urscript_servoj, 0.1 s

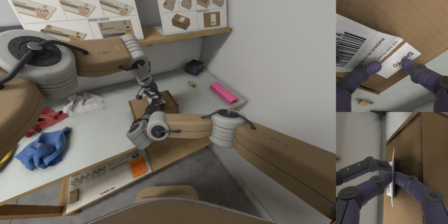R joints 66 -14 -90 76 -30 -104 -67, 505 25 912, 92 -22 -32, -36 -13 -93, 0, tips 0 -6 146, 0 7 147. L joints 105 -9 -122 47 -54 21 38, 577 50 896, 31 -15 -94, 46 89 1, 27, tips 0 22 146, 0 -22 146. Torso joints 446. Base. Head -3 49. Camera 104 -3 1312, 66 -3 -75, -5 -100 0
servoj([1.1445, -0.2403, -1.5742, 1.3245, -0.5262, -1.8183, -1.1613]) # right
rq_move(255) # right
set_thumb([0.000, -0.006, 0.146]) # right
set_index([0.000, 0.007, 0.147]) # right
servoj([1.8392, -0.1505, -2.1352, 0.8252, -0.9469, 0.3589, 0.6674]) # left
rq_move(201) # left
set_thumb([0.000, 0.022, 0.146]) # left
set_index([0.000, -0.022, 0.146]) # left
set_torso([0.446])
set_base([0.000, 0.000, 0.0000])
set_head([-0.0508, 0.8516])

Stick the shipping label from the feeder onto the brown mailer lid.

servoj([1.1504, -0.2402, -1.5595, 1.3263, -0.5305, -1.8182, -1.1715]) # right
rq_move(253) # right
set_thumb([0.000, -0.009, 0.146]) # right
set_index([0.000, 0.010, 0.147]) # right
servoj([1.8301, -0.1500, -2.1365, 0.8210, -0.9421, 0.3636, 0.6653]) # left
rq_move(189) # left
set_thumb([0.000, 0.024, 0.147]) # left
set_index([0.000, -0.025, 0.147]) # left
